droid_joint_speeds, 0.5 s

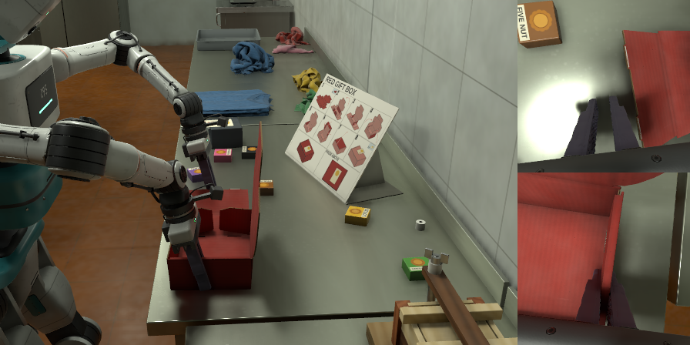R joints 99 35 -125 107 -107 57 -98, 480 -168 19, 24 -1 -97, -4 -100 0, 9. L joints 95 55 -117 105 81 -52 49, 494 250 31, 24 -15 -96, -7 -99 14, 19. Torso joints 365. Base. Camera 541 -1266 750, 5 92 -40, 100 -6 -1

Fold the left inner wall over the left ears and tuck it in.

[0.00, 0.00, 0.00, 0.00, 0.01, 0.00, 0.00, 1.00, 0.21, -0.14, 0.08, 0.13, 0.11, -0.21, 0.22, 0.66, -0.002, 0.000, 0.000, 0.000]
